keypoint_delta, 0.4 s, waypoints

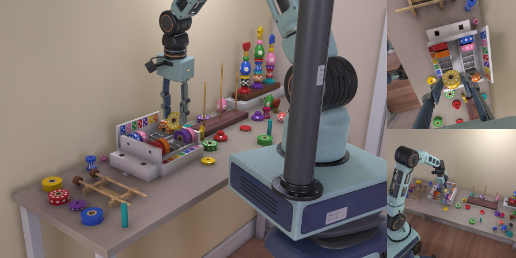R -51 443 1264, -1 99 12, -78 -9 63, 52. Base. Camera 591, 0 36 93, 100 -1 0

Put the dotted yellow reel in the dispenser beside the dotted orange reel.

R439516507540476584550465578 B500500500
